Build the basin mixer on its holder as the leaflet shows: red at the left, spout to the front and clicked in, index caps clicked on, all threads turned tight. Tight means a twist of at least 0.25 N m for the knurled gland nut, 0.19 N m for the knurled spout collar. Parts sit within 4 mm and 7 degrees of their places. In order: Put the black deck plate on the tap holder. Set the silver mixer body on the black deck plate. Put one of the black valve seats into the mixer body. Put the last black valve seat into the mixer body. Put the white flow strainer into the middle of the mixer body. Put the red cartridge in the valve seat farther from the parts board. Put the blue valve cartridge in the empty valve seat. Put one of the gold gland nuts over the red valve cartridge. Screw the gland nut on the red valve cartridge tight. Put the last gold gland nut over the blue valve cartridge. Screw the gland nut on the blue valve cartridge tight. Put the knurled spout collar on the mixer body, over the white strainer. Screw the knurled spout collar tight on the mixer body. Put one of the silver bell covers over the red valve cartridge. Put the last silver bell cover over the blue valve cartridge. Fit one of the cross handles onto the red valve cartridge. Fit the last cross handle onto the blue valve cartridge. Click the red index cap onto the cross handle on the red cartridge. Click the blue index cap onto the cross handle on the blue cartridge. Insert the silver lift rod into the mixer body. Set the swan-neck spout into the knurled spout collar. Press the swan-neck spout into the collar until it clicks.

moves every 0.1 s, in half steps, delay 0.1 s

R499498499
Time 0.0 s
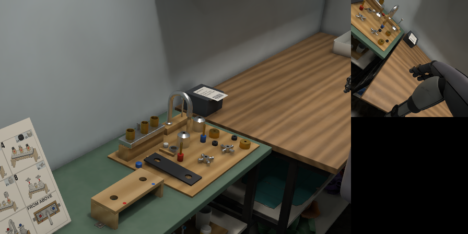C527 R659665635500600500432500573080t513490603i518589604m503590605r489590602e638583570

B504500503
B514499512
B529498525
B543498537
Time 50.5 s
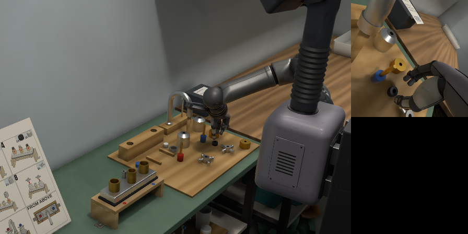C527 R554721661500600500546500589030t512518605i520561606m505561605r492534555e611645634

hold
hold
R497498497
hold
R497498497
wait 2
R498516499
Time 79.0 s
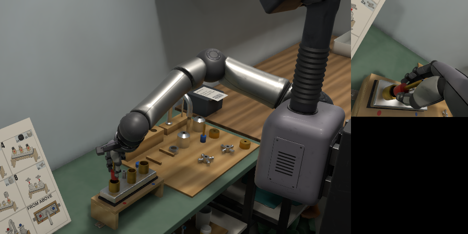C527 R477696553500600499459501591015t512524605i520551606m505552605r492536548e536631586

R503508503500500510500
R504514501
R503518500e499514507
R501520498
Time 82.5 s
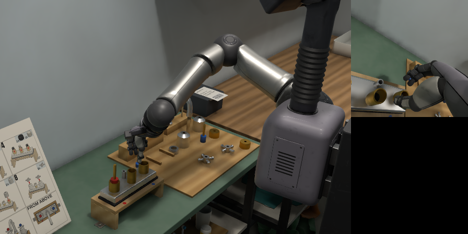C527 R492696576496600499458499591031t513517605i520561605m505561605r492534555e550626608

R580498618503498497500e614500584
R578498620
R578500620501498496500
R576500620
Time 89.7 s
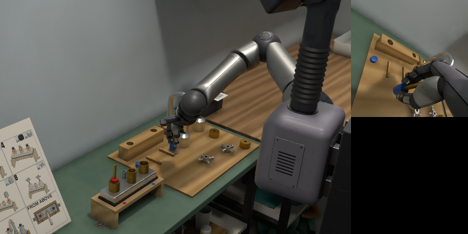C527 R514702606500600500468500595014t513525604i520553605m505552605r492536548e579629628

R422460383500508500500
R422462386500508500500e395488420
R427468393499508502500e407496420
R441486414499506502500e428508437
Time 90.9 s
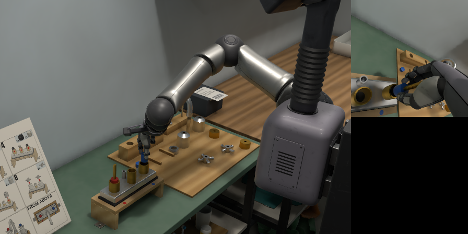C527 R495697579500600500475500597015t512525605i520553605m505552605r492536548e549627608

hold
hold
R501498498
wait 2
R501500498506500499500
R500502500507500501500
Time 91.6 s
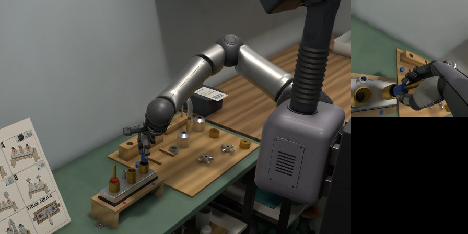C527 R496697579500600500475500597015t512524604i520553605m505552605r492536548e550627608

R498508499507500501500
R498512499
R501516498
R501518498
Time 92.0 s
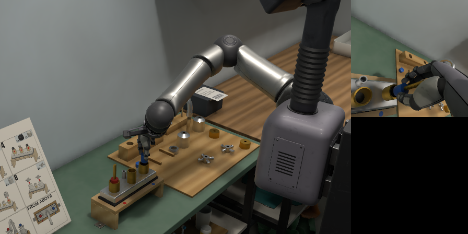C527 R495698579500600503475497597015t512524604i520553605m505552605r492536548e548627607

hold
hold
hold
R501500498
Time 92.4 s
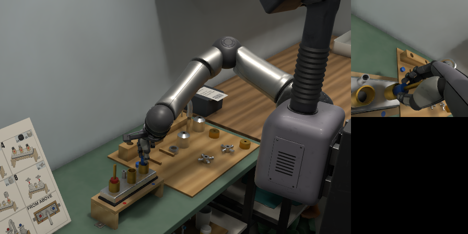C527 R495700579500600503475497597015t512525604i520553605m505552605r492536548e548628607

Rt501505499i499498499r500499501
hold
hold
R501504498
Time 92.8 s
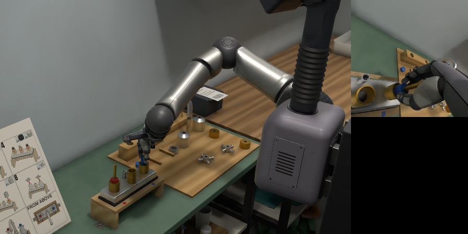C527 R495700579500600503475497597015t512524604i520553605m505552605r492535549e548628607

R501510498
R501510498
Rt500504499i500499500m500497499
R500502497t500501500m500499500
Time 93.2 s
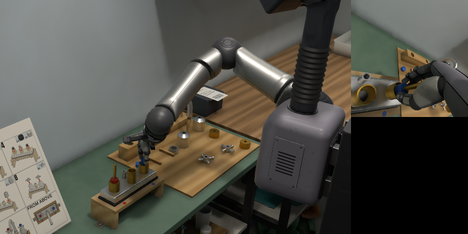C527 R496701579500600503475497597015t513524604i520553605m505552605r492535549e548629607

Rt500499500i500501500m500501500
Rt500498500i500502500m500502500
Rt500497500i500504500m500504500
Rt500496500i500505500m500505500
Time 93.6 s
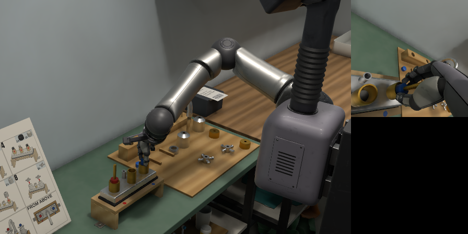C527 R495702579500600503475497597018t513523604i520554605m505553605r492535549e547629606

Ri500505500m500506500r500499503
Rm500505500r500499504
Rt500498500i500502500r500499504
Rr500500503
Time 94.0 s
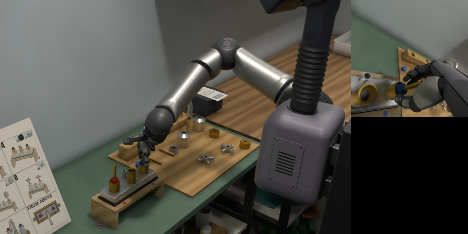C527 R495702579500600503475497597027t513519604i520559605m505559605r492534552e547629606

R503496500t500496500i500504500m500504500r500500502
R505484504t500491500i500510500m500509500
R514472511500498500500r500500501
R538478536500494500500e543484539
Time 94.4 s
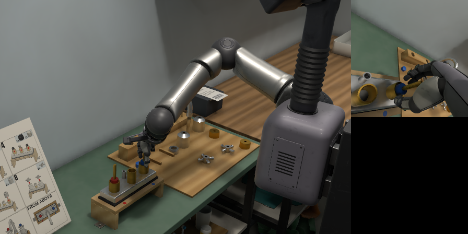C527 R496701579500600503475497597035t512515604i520563605m505564605r492534555e548629607

R566494561500490500500t500497500e568492565
R587512583500488500500
R600522593500488500500
R604526597498488499500
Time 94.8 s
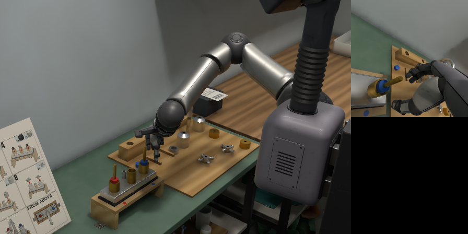C527 R503700587500600503471497596047t512509604i520570605m505569605r492534555e556627615

R607526597498488499500e636512576
R607524597498488499500e651522570
R607524597498488499500e663534559
R606524595498488499500e679546546
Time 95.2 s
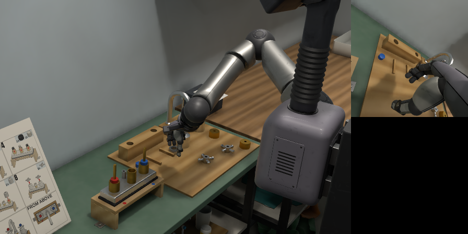C527 R519704603500600503464497593047t512509604i520570605m505569605r492534555e577628627

R606526595498488499500
R606526595500486500500
R606526595500486500500
R604526594500486500500
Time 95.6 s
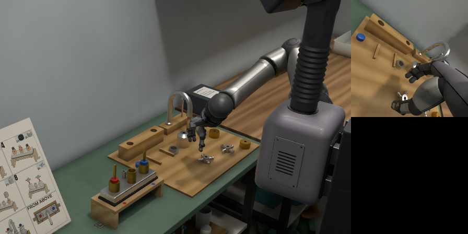C527 R536708618500600502458498591047t512509604i520570605m505569605r492534555e606636633

R602528593498488499500e700668404
R602530593498488499500
R606530598500488497500
R609528601501488498500
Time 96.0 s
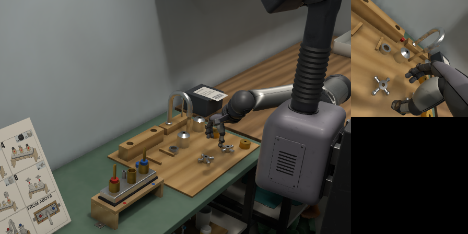C527 R552712633499600500451499587047t512509604i520570605m505569605r492534555e638660622

R611526602501488498500
R606524598501488498500
R600524593501488498500
R581522575501490498500
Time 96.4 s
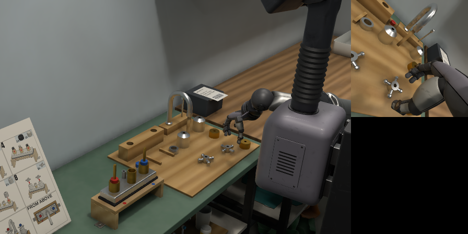C527 R568716649500600500446500584047t512509604i520570605m505569605r492534555e653669606

R560520556
R535514533
R517508517500498500500
R505502507
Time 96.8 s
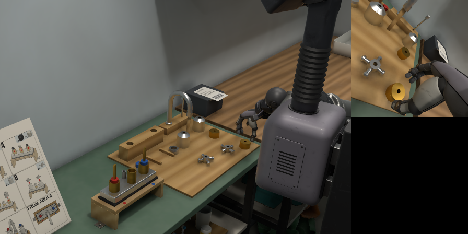C527 R580719659500600500442500581047t512509604i520570605m505569605r492534555e657668601

hold
hold
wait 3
R494500498
hold
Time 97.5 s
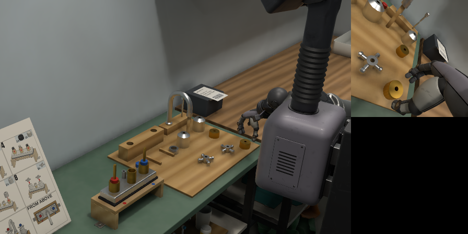C527 R580720660500600500441500581047t512509604i520570605m505569605r492534555e657668601

hold
hold
hold
R497510500
R497522500
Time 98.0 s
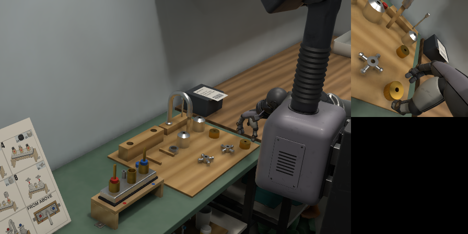C527 R580720660500600500441500581047t512509604i520570605m505569605r492534555e657668601

R496532502
R494536501e496512502
R497532500
R497528500
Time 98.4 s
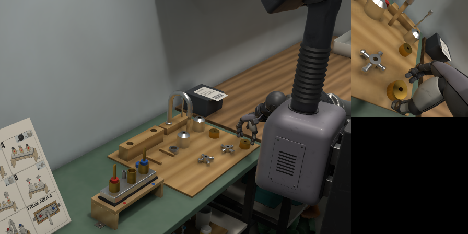C527 R580724660500600500441500581047t512509604i520570605m505569605r492534555e656669602

R498518499
hold
hold
hold
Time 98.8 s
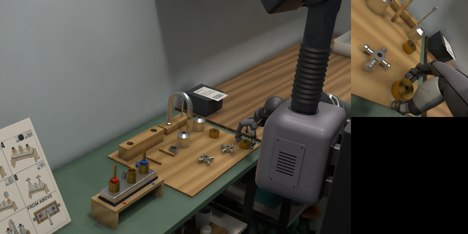C527 R579728660500600500441500581047t512509604i520570605m505569605r492534555e655670602

Rt500505500i500496500m500496500
Rt500506500i500495500m500495500
Ri500495500
Rt500504500i500495500m500495500
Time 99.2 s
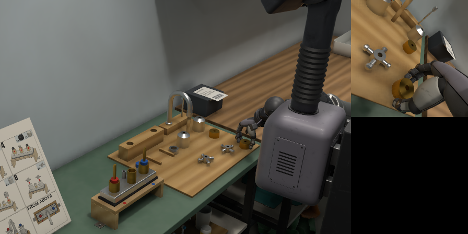C527 R579728660500600500441500581040t512513604i520566605m505566605r492534555e655670602

Rt500504500i500495500m500495500
Rm500495500
Rt500499500i500499500m500495500
Rt500503500m500499500
Rt501509499i500497500m500497499r500500498
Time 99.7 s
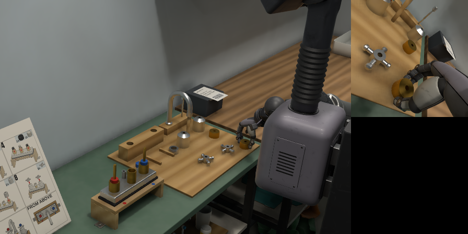C527 R579728660500600500441500581034t512515605i520562605m505560606r492534555e655670602

Rt501514497i499495499m500496498
R498496499502498501500t501510498i500496499m500496498r500500497
R497480497502496501500t501511498i499494499m500494498
R494458495500492500500r500500498
R478432480500482500500r500500498
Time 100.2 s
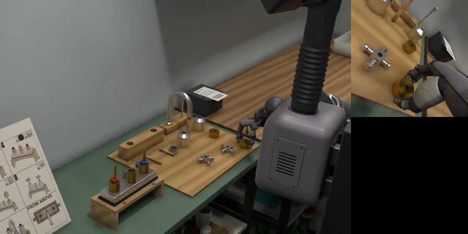C527 R579727660500600500441500581031t513517604i520562605m505561605r492534552e656670602

R460418460500472500500t500511498r500500498
R437422434500466500500t500513498i500493499m500494499r500500498
R420436415500464500500t501514497i500492499m500493498r500500498
R408450403498464499500t501515497r500500498
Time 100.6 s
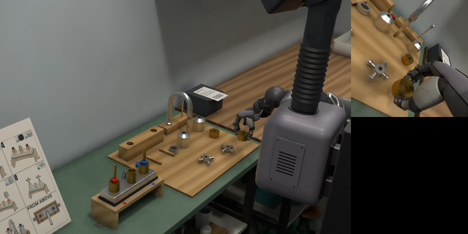C527 R575717656500600500432499573031t512517604i520561605m505560605r492534550e656667602

R402456398500464500500r500501498
R401458397498464499500
R401458397500462500500
R401458397500462500500
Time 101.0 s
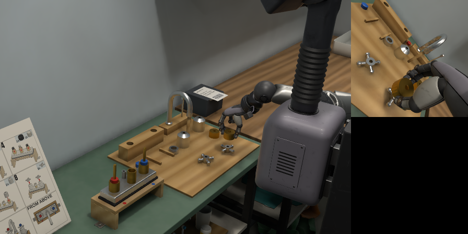C527 R560709641500600500419500559031t512517604i520561605m505560605r492535548e652664609

R401458397500462500500r500501499
R402460395500464500500
R402460395498464499500
R402458395500464500500
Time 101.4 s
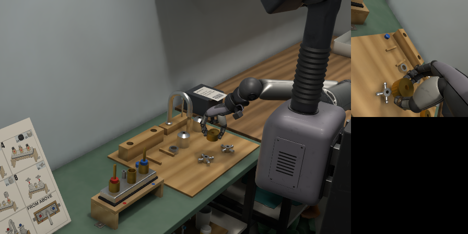C527 R545703625500600501409500541031t512517604i520561606m505560605r492536547e641658621

R402458395500464500500
R402458395499464502500
R402460395499464502500
R402460395497464500500
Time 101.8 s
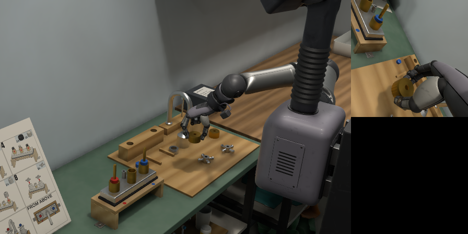C527 R530697609500600501403500523031t512517604i520561606m505560605r492536547e622645631

R402458395500464500500
R402458395500464500500
R402458395500464500500
R402458395499464502500
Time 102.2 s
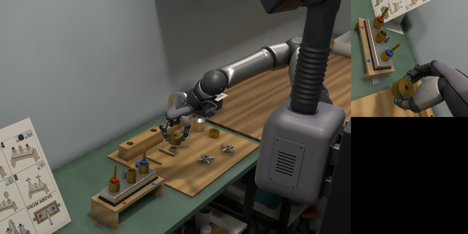C527 R514690593501600500400501503031t512517604i520561606m505560605r492536547e600632633

R402458395499462502500
R402458395499462502500e381466453
R402458395499464502500e383478447
R403460394499464502500
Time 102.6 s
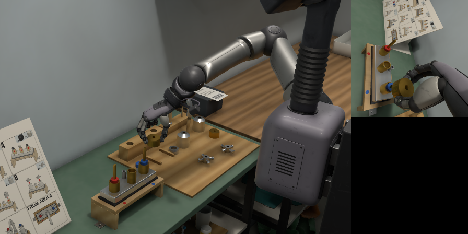C527 R499684578501600500401501483031t512517604i520561606m505560605r492536547e580624627

R405464395499464502500
R410486402499466502500
R419512412499468502500
R443536436t502515497i498492498e431532458
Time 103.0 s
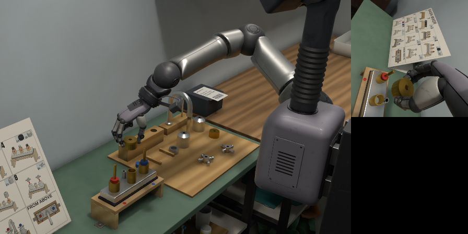C527 R484679562501600500406501465031t512517604i520561606m505560605r492536547e562622617

R466546462500488500500
R487536484
hold
hold
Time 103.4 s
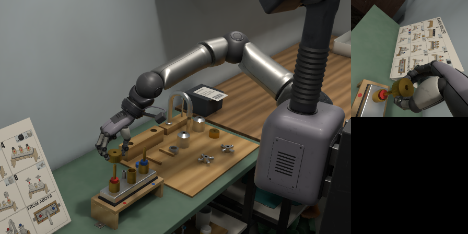C527 R476685554501600500410501456031t513517604i519561605m505560605r492536547e553626612

hold
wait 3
R503498497
hold
R504498498
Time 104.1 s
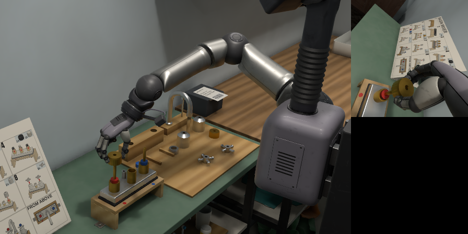C527 R477686554501600500410501456031t513517604i519561605m505560605r492536547e553626612

hold
hold
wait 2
R500500497497500500500
R500502497496500499500
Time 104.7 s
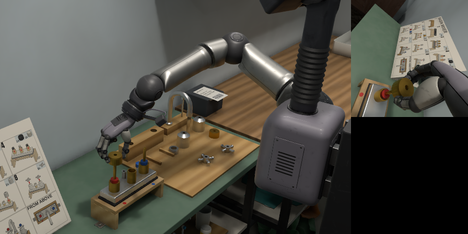C527 R477686554501600500410501456031t513517604i519561605m505560605r492536547e553626612

R500508497
R501512498
R501516498
R503518497
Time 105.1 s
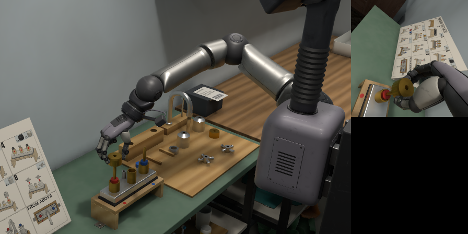C527 R477687554501600498410500456031t513517604i519561605m505560605r492536547e553627612

hold
hold
hold
hold
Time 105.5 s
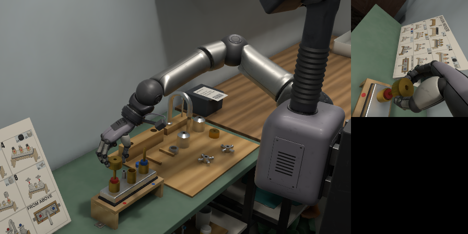C527 R477689554501600498410500456031t513517604i519561605m505560605r492536547e553628612

R501512498t501517496i500491498m500493498
R501528498t501518496m500492498
R501546498t501519495i499490498
R500554497e490526500
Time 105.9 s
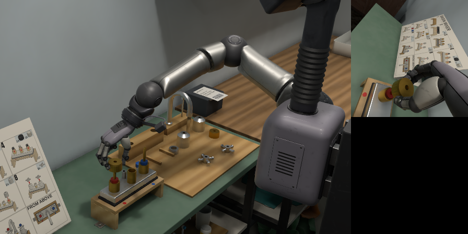C527 R477692554501600498410500456030t512517604i520561605m505560605r492536547e553629612

R501554498e492532504
R501546498m500491497e492528501
R501534498e494518501
R500524497499506502500e496512499
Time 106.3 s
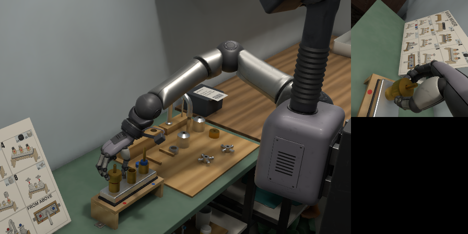C527 R477700554501600498410500456030t512518604i520561605m505560605r492536547e551633612

R500516497500534500500e492506494
R501508498501566498500e487496484
R501502496503598497500e475492470
R500500497503620497500
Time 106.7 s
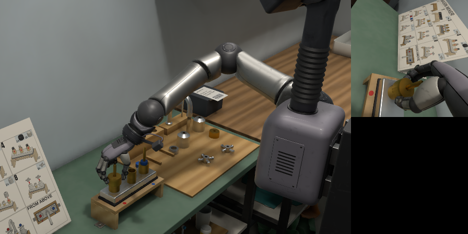C527 R477703554502600498403501474030t511518604i520561605m505560605r492536547e550634611

R500500497501634498500
R500500497503640500500t505518496e444498419
R500500497503642500500
R500500497504644498500e443520402
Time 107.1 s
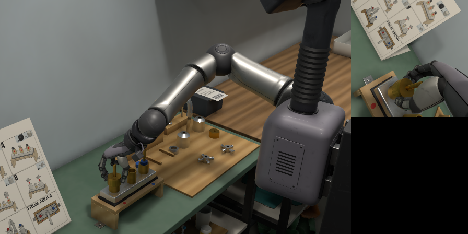C527 R477703554502600497409503542030t511517604i520560605m505560605r492536547e544632603

R500500497503644497500
R501500496503644497500
R501500496503644497500e461542399
R501500496502644494500
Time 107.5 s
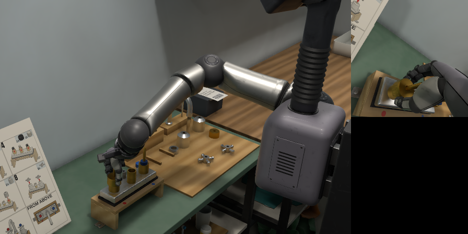C527 R477703554500600497464503593030t511517604i520560605m505560605r492536547e535635588

R503500497502620494500t503510498i500496499m500496499
R501500496501580496500t501500500i500499500m500499500
Rt500498500i500501500m500501500
Rt500497500i500502500m500502500
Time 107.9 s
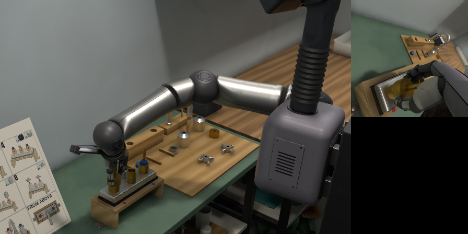C527 R477703554501600498523502597032t511516604i520561605m505561605r492536547e531642575

R503500497t500496500i500504500m500503500
Rt501493500i500508500m500507500r500499502
Rt501495500m500507500r500499504
Ri500504500r500499505
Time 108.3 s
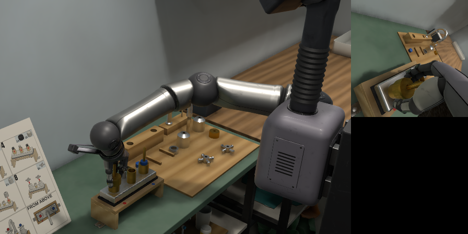C527 R477703554501600498527502596043t511511604i520567605m505566605r492535548e531643573

Rt501500500m500502500r500499505
Rr500499504
Rr500499503
Rr500500502
